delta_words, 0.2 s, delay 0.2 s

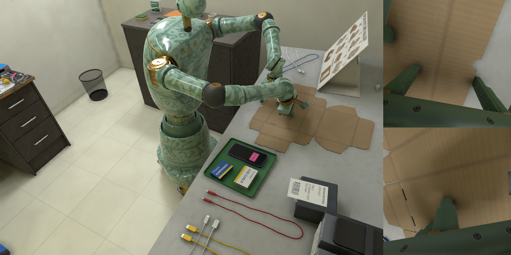R 375 798 938, 36 89 27, -49 43 -76, 0. L 314 800 1037, 3 100 -2, -83 4 55, 100. Base. Camera 814, -7 66 75, 99 11 0

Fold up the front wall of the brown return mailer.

R left 2 down 8 tipleft 1 L right 4 up 16 near 2 tipnear 5 tipright 8 close 1 B500500500
